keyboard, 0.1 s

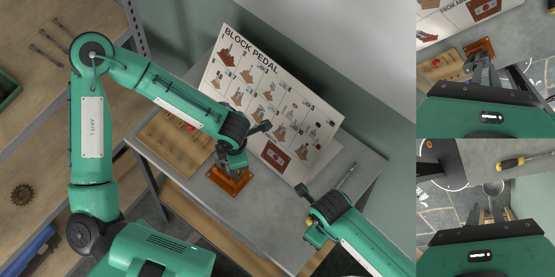R 163 1654 453, -2 100 0, 65 1 76, 29. L -46 1707 674, 0 100 0, 26 0 -97, 16. Base. Camera 1857, -6 91 40, 100 7 0

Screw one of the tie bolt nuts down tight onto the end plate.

L> q11
